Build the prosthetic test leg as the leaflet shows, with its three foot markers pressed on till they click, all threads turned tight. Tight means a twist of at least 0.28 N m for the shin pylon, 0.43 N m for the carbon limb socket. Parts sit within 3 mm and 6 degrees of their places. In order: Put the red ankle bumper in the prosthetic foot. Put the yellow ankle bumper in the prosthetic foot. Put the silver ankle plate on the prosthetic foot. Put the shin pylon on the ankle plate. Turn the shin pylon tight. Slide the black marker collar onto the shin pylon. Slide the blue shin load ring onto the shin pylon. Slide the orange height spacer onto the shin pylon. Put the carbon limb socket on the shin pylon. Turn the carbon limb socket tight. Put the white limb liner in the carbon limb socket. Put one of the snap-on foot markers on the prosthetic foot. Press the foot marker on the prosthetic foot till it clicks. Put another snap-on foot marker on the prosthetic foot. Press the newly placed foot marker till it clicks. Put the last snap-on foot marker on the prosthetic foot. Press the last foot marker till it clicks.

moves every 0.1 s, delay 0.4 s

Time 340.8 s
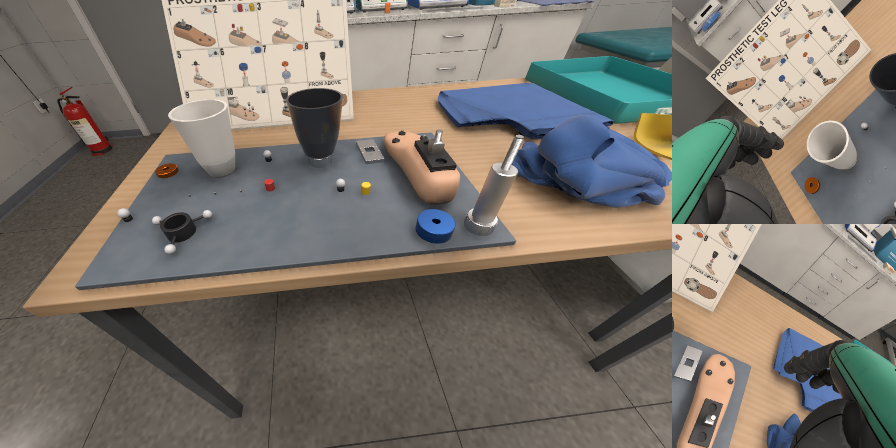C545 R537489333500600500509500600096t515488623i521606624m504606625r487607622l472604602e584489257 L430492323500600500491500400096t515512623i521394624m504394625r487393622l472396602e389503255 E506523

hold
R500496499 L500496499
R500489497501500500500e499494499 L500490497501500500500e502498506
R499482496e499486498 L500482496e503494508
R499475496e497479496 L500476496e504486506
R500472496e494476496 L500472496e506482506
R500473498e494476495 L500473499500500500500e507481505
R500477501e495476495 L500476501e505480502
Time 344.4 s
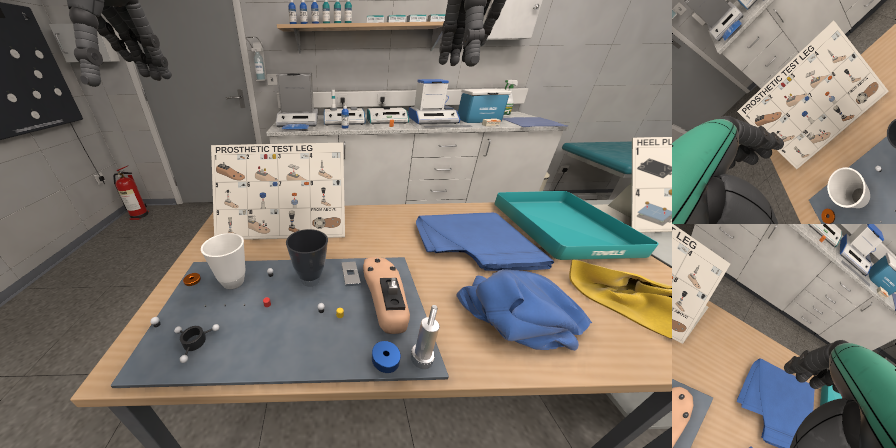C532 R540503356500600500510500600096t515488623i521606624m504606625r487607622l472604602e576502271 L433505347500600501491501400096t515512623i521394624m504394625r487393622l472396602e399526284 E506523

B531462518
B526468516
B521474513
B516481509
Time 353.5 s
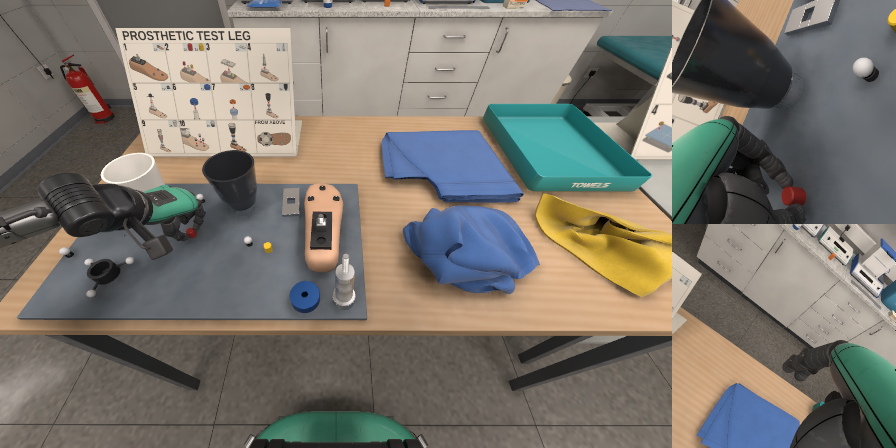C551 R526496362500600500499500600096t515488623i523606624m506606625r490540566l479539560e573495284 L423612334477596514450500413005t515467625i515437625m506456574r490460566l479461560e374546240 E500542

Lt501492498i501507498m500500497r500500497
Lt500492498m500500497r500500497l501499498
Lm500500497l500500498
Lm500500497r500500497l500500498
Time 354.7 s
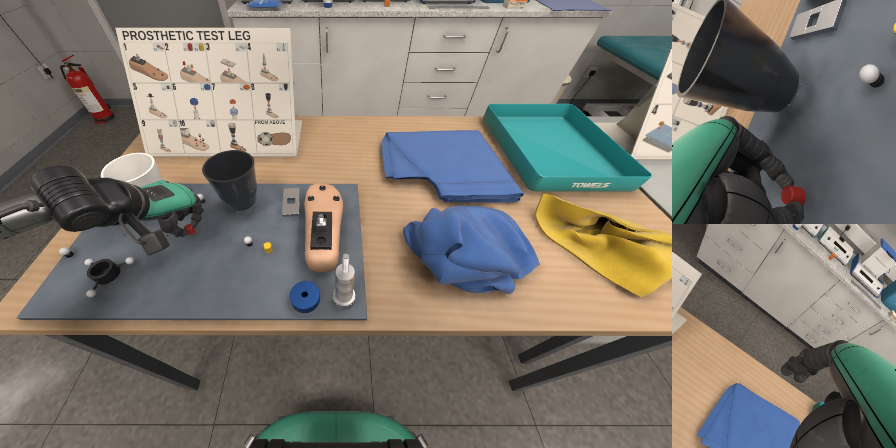C551 R526496362500600500499500600096t515492624i523601626m506604626r490540566l478539559e573495284 L423608334477596514450501413003t515465624i516438625m507456566r490459559l478459553e374544240 E500542

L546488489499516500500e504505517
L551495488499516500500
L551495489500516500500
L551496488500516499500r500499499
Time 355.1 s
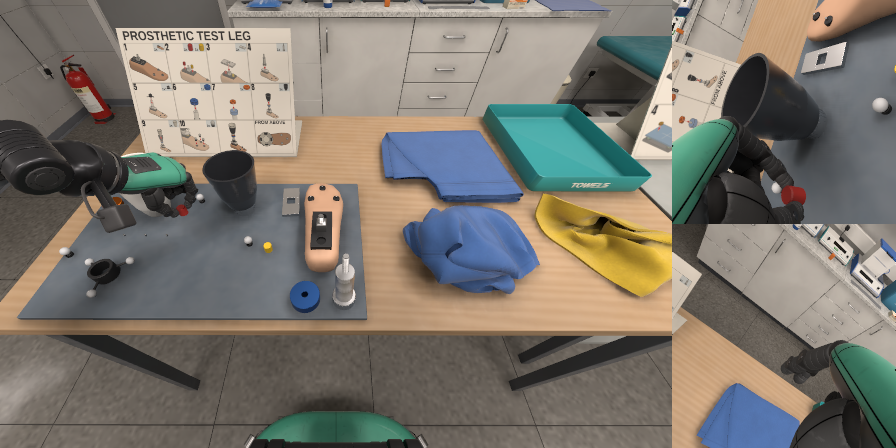C551 R526496362500600500499500600096t515491624i524603625m506603626r490540566l479539560e573495284 L428593334479596518437501422003t515465624i516438625m507456565r490458558l478459552e373541239 E500542

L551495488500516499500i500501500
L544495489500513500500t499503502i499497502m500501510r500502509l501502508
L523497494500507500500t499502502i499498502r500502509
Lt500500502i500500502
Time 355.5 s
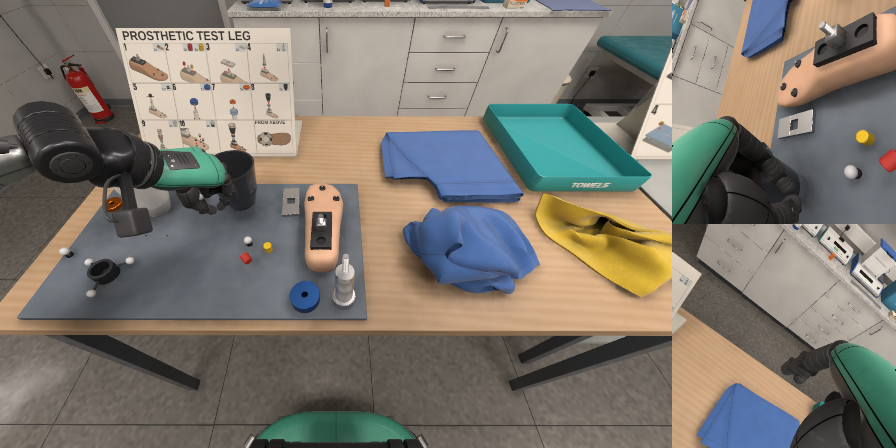C551 R526496362500600500499500600096t515491624i524603625m506603626r490540566l478539560e573495284 L449589329483596522420500440000t516459622i517445623m507456565r490458558l478459552e376544248 E500542

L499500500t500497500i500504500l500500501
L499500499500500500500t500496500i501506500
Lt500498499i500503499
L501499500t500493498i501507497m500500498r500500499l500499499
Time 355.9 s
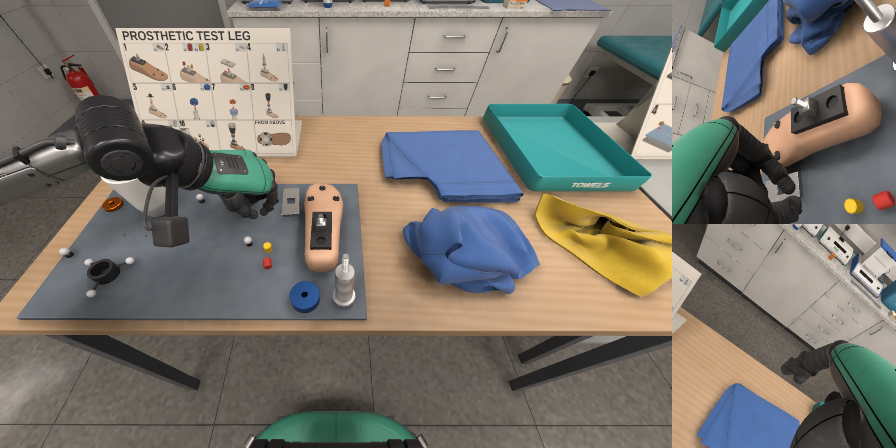C551 R526496362500600500499500600096t515491624i523603625m506603626r490540566l478539560e573495284 L466587325487596524411500455000t515461624i516442625m507457573r490460564l479461558e381549257 E500542

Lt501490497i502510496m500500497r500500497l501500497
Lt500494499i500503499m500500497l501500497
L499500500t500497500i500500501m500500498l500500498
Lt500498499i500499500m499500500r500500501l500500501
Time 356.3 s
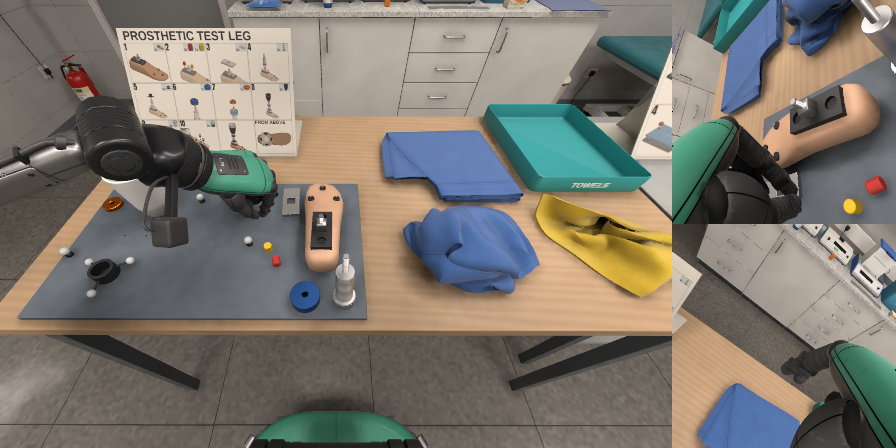C551 R526496362500600500499500600096t515491624i523603625m506603626r490540566l478539560e573495284 L466587325488596524410500456000t515459625i516445626m507457575r490460566l479461560e381549257 E500542

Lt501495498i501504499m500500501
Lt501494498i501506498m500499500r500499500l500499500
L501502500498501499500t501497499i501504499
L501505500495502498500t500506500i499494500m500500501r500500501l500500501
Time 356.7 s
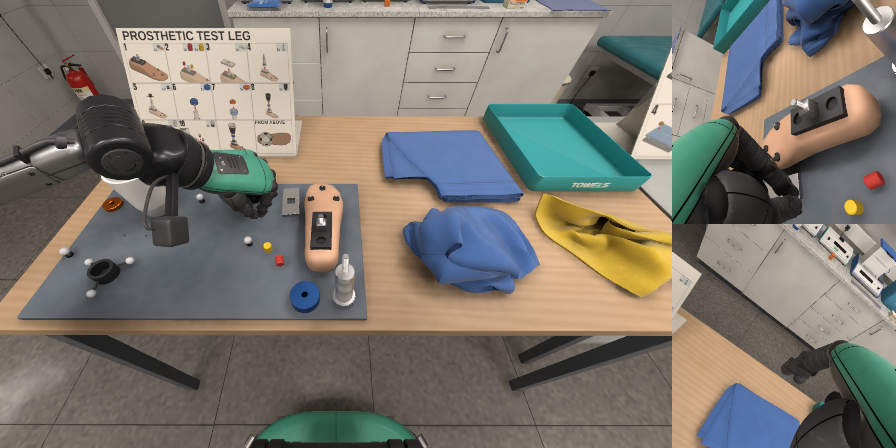C551 R526496362500600500499500600096t515491624i523603625m506603626r490540566l478539560e573495284 L466587325488596524410500456000t515460625i516448626m507457571r490460563l479461557e381549257 E500542

L502509499491503497500t500515500i498485500m500500503
L503513499487504496500t500517500i498481501r500500502l500501502
L504516500485505494500i499488500
L504517500484505494500r500500501
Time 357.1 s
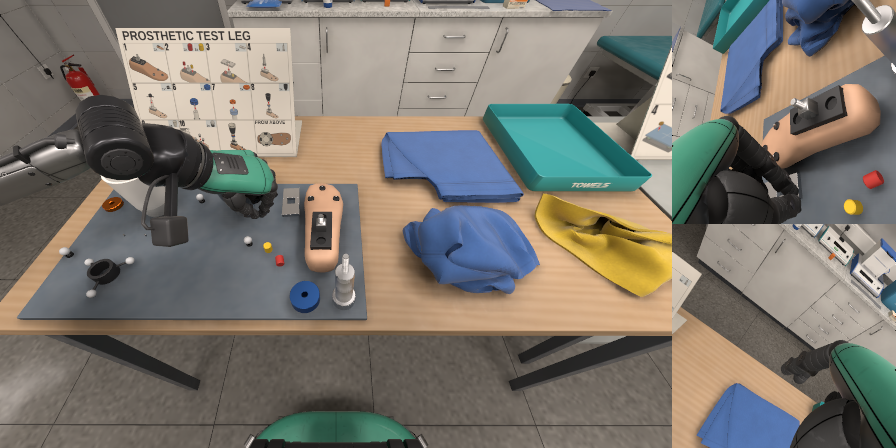C551 R526496362500600500499500600096t515491624i523603625m506603626r490540566l478539560e573495284 L466588325488597523410500456000t515459625i517447626m506456571r490459563l479460557e381549258 E500542

L504517499484505494500i500500499
L504517500484505494500
L503517500484505494500
L503516499485505494500
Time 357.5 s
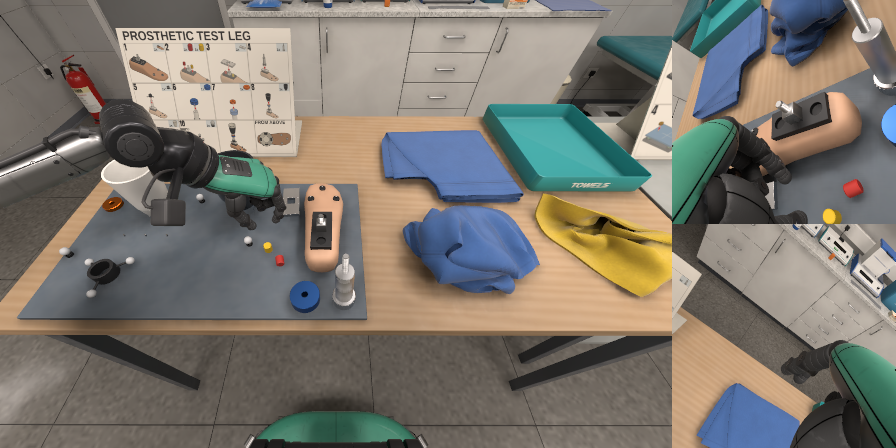C551 R526496362500600500499500600096t515491624i523603625m506603626r490540566l478539560e573495284 L468593325496600507408498461016t515475625i515430627m506456574r490459565l478461559e383552260 E500542

L503513499488504495500t500499500
L503510500491503497500
L501506500495502498500
L500502499498501499500
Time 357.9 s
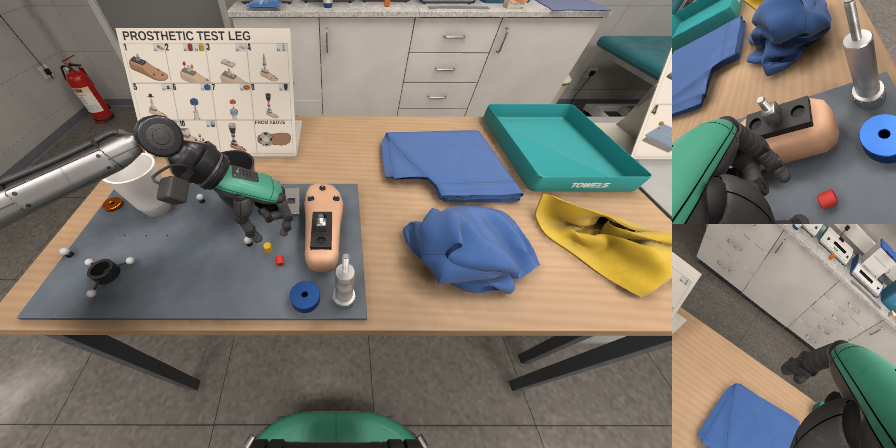C551 R526496362500600500499500600096t515491624i523603625m506603626r490540566l478539560e573495284 L469601323504598482405499469018t515477624i515430626m506456574r490460566l478461559e388557265 E500542

hold
hold
L501500500
L501505499
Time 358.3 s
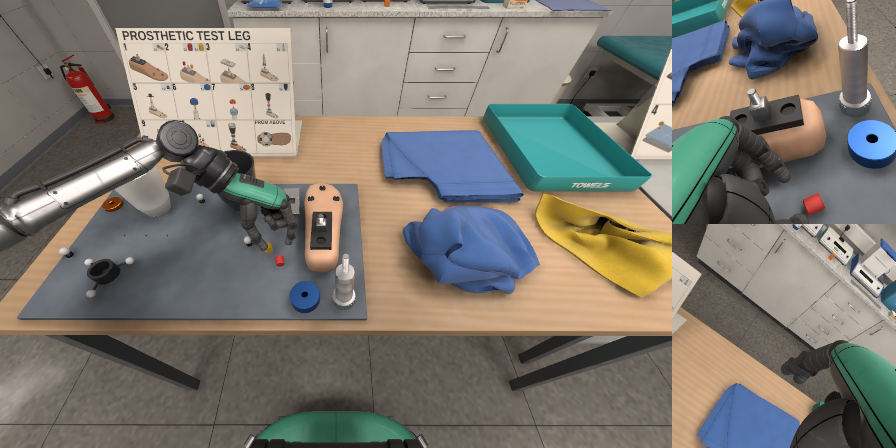C551 R526496362500600500499500600096t515491624i523603625m506603626r490540566l478539560e573495284 L471605323509594468403500474017t515476624i515430626m506456574r490460566l478461559e392561268 E500542

L501511496
L501514495
L501513495
L501512495
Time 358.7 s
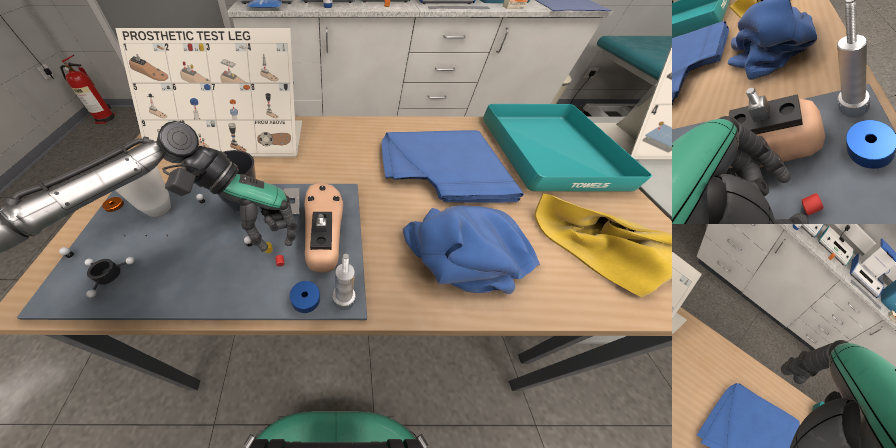C551 R526496362500600500499500600096t515491624i523603625m506603626r490540566l478539560e573495284 L471606323509594468403500474017t515476624i515430626m506456574r490460566l478461559e392561268 E500542

L501510496500499500500
L501506498e499498500
hold
hold
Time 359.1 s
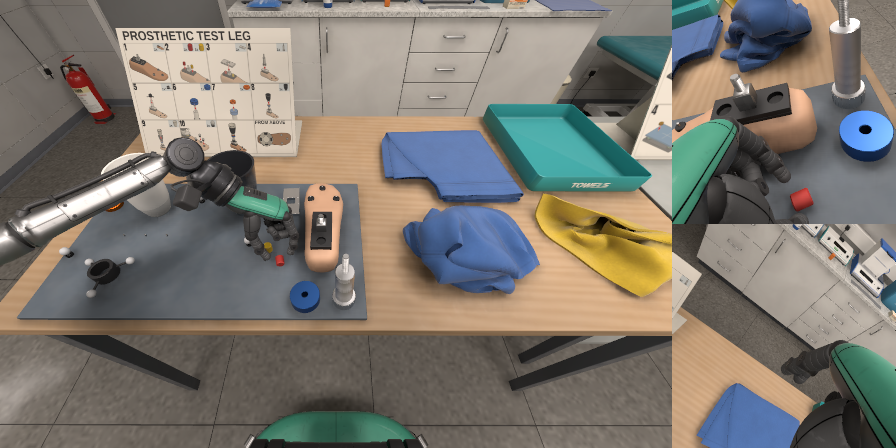C551 R526496362500600500499500600096t515491624i523603625m506603626r490540566l478539560e573495284 L471611321509594468403500474017t515476624i515430626m506456574r490460566l478461559e392563267 E500542

Lt500497500i500503500
Lt500495500i500505500
Li500505500
Lt500494500i500505500
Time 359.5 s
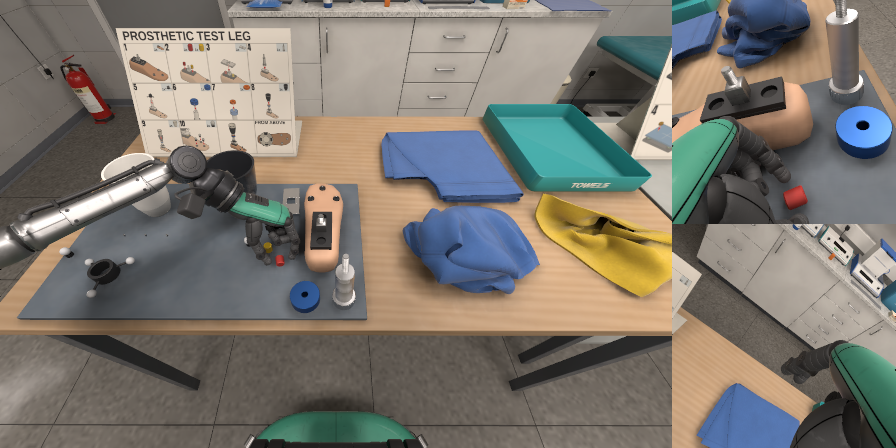C551 R526496362500600500499500600096t515491624i524603625m506603626r490540566l478539560e573495284 L472613320509594468404500474017t515476624i515430626m506456574r490460566l478461559e392563267 E500542

Lt500494500i500505500
Lt499493499i500505500
Lt500492499i501505500
L501501499500500500500t500493499i501505500
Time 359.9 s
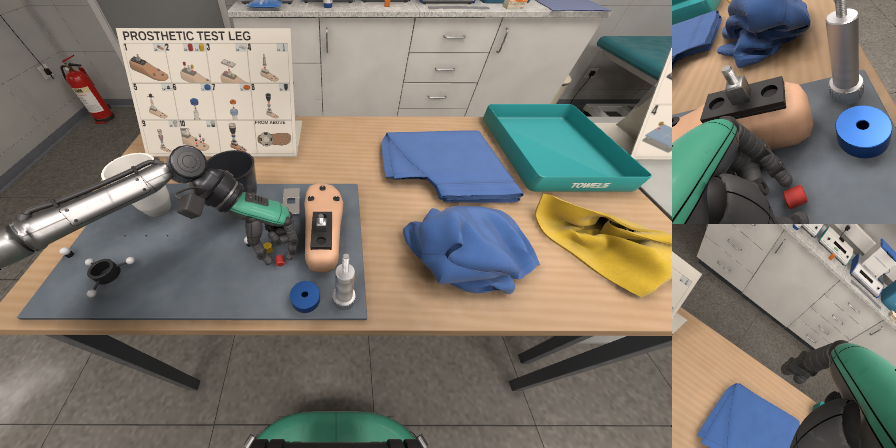C551 R526496362500600500499500600096t515491624i523603625m506603626r490540566l478539560e573495284 L471613320509594468404500474013t515474625i515435626m506456574r490460566l478461559e392563267 E500542

Lt499498500
Lt500495498i501505498
Lt500490497i501509496m500500497r500500497l501499498
Lt501488496i501509496
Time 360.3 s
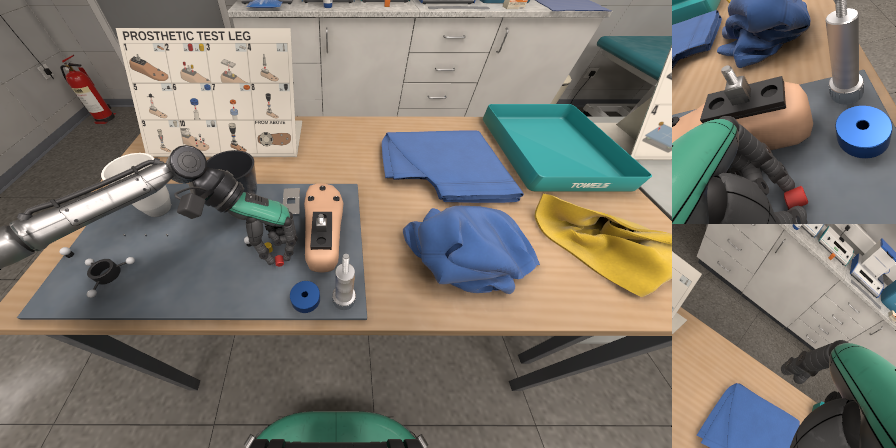C551 R526496362500600500499500600096t515491624i523603625m506603626r490540566l478539560e573495284 L471613320509594468404500474006t516469625i516441626m506456574r490460566l478461559e392563267 E500542

Lt501489497m500500497r500500497l501499497
Lt501489497i501508498m500500497r500500497
L500500500m500500497l500500498
Lm500500497r500500497l500500498
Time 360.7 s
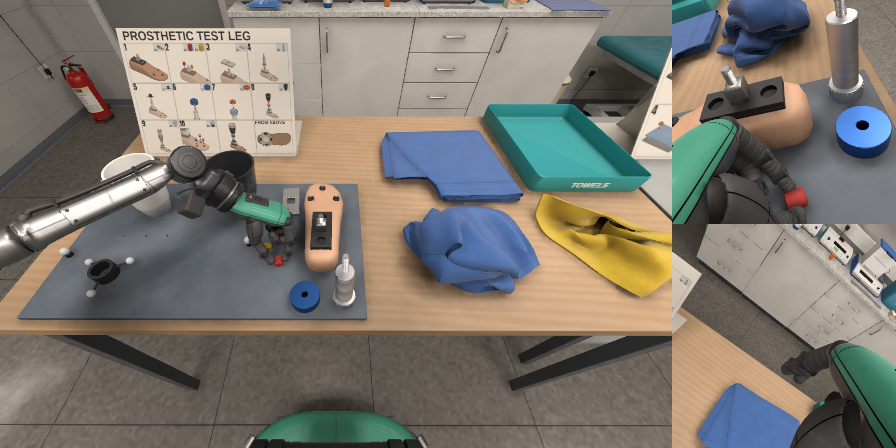C551 R526496362500600500499500600096t515491624i523603625m506603626r490540566l478539560e573495284 L472613320508594468404500474005t515469625i516443625m506456573r490459564l479461558e392563267 E500542

hold
L500498500t501494499i501504499m500500497r500500497l500499498
L500489500t501495499r499499499
L501479500502501500500m500500499
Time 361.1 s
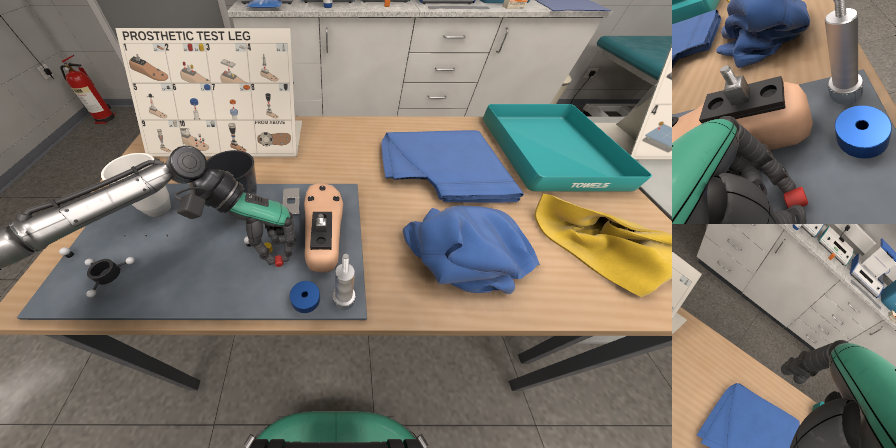C551 R526496362500600500499500600096t515491624i523603625m506603626r490540566l478539560e573495284 L471613320509594468404500474004t515469624i516442626m507456569r490460561l479460555e392563267 E500542

L503474499507503499500m500500501r500499501l500500501
L504475497512505498500
L505479497516506498500
L506482497517507497500
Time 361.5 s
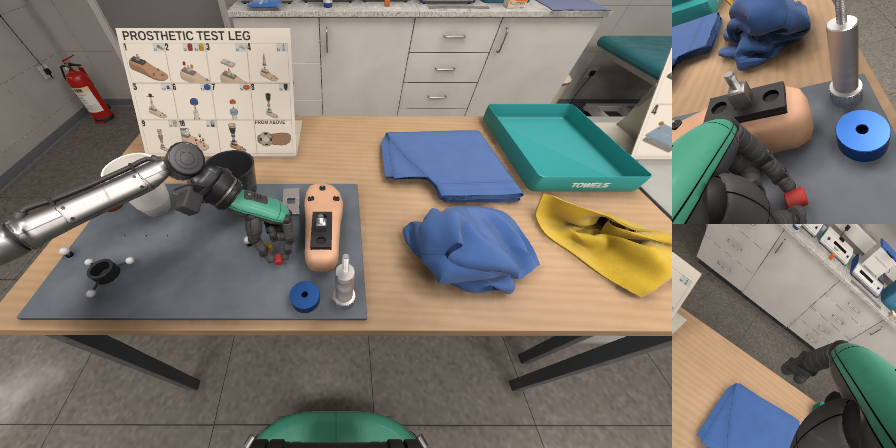C551 R526496362500600500499500600096t515491624i523603625m506603626r490540566l478539560e573495284 L471610320509594468404500474005t516469625i516442626m507456566r490459559l479459553e391562267 E500542

L506486497517507497500
L505489497518507497500
L505490496518507497500
L505490496518507497500
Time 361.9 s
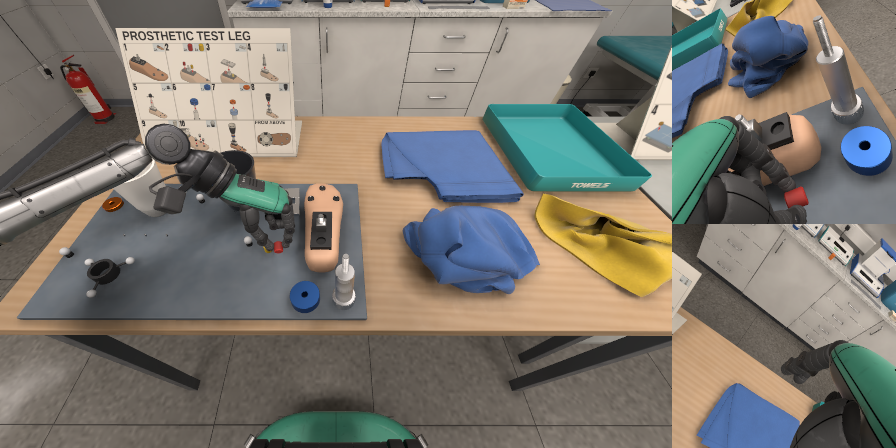C551 R526496362500600500499500600096t515491624i523603625m506603626r490540566l478539560e573495284 L473601320509599486402506482005t516469625i516442626m507456567r490458559l478459554e388559265 E500542

L506489497517507497500
L506490497517507498500
L505490497518507498500
L505491497518507497500
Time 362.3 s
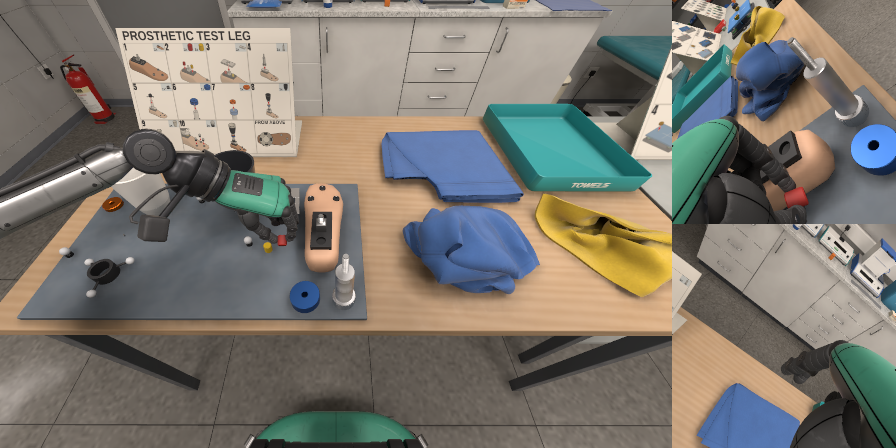C551 R526496362500600500499500600096t515491624i523603625m506603626r490540566l478539560e573495284 L476596319513598512401513495005t516469625i516442626m507456567r490458560l478459554e385557260 E500542

L505492497518507497500e493494489
L506492497518507497500e495494491
L506493498517507497500
L507495498517507497500
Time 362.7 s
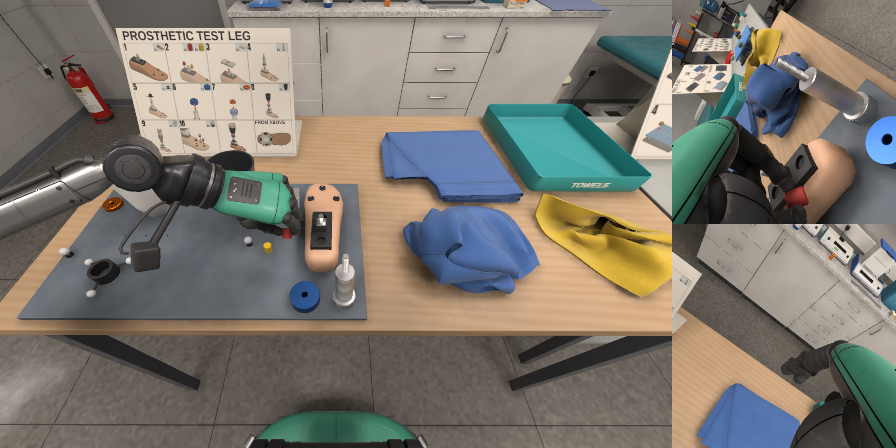C551 R526496362500600500499500600096t515491624i523603625m506603626r490540566l478539560e573495284 L479591319518592535402516510005t516469625i516442626m507456567r490458560l478459554e382556256 E500542

L508496498518507497500
L508497498518507497500
L509499498518507497500
L510501498518507497500
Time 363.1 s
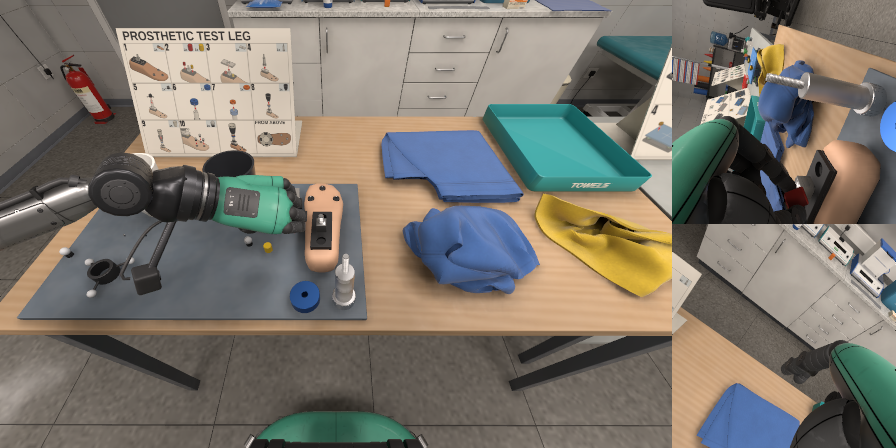C551 R526496362500600500499500600096t515491624i523603625m506603626r490540566l478539560e573495284 L481588319526579556404515524005t516469625i516442626m507456567r490458560l478459554e379554251 E500542

L511502498518507498500
L511504498517507498500
L510508499517507497500
L509513499515506497500
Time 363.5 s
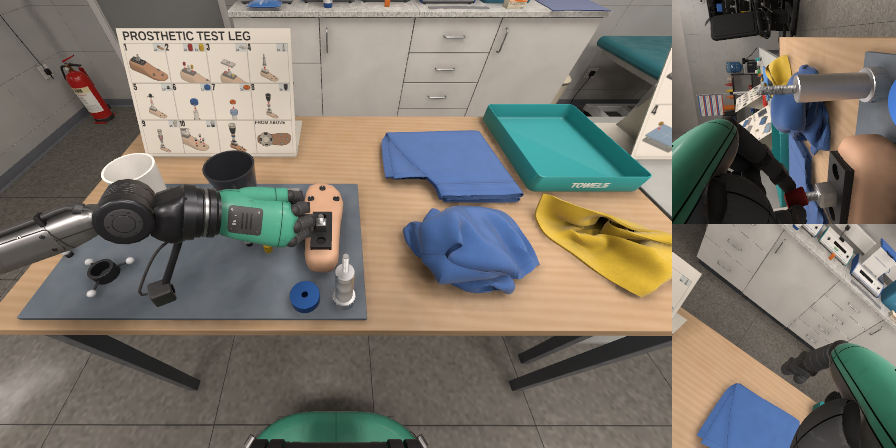C551 R526496362500600500499500600096t515491624i523603625m506603626r490540566l478539560e573495284 L486586319536560571408510538005t516469625i516442626m507456567r490458560l478459554e378555248 E500542

L506518499510503499500
L502519500505501500500
L500512500
L500504500
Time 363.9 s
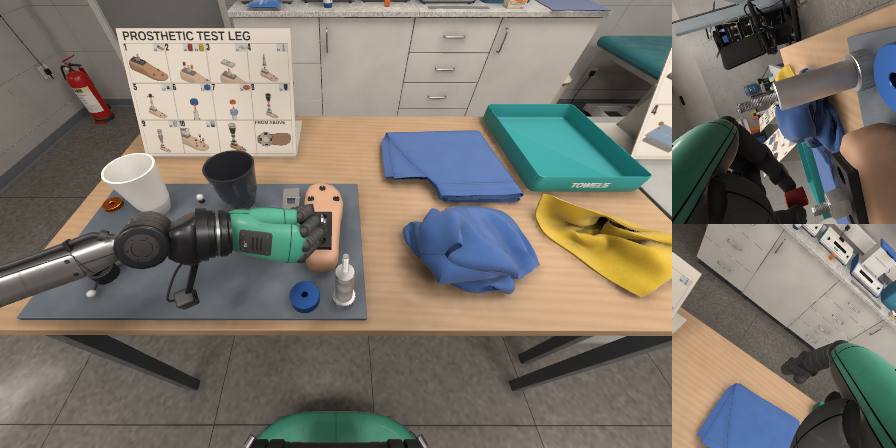C551 R526496362500600500499500600096t515491624i523603625m506603626r490540566l478539560e573495284 L491588319546540580413502549005t516469625i516442626m507456567r490458560l478459554e379559247 E500542

hold
hold
L500501499
L500503499
